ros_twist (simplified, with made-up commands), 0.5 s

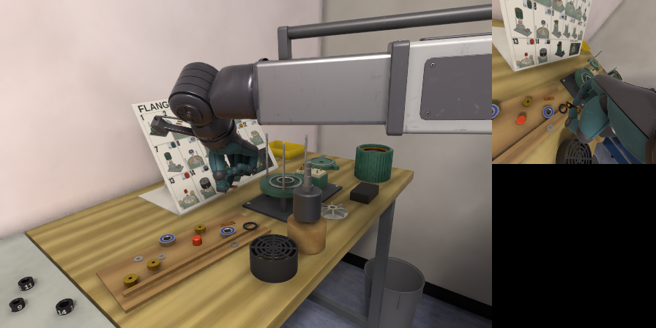R 674 70 943, 0 -2 -100, 26 -97 1, 0, tips 18 37 104, 20 57 104, 7 32 73, -8 29 66, -17 30 58. Base. Camera 296 500 1194, 58 -74 -33, -80 -60 -4

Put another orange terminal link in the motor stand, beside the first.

twist: {linear: {x: 0.053, y: -0.208, z: 0.095}, angular: {x: 0.00, y: -0.01, z: 0.62}}
gripper: {position: 0.000}
thumb: {thumb_x: 0.000, thumb_y: 0.000, thumb_z: 0.000}
index: {index_x: 0.000, index_y: 0.000, index_z: 0.000}
middle: {middle_x: 0.000, middle_y: 0.000, middle_z: 0.000}
ring: {ring_x: 0.000, ring_y: 0.000, ring_z: 0.000}
little: {little_x: 0.000, little_y: 0.000, little_z: 0.000}
cmd_vel: {linear: {x: 0.000, y: 0.000}, angular: {z: 0.000}}
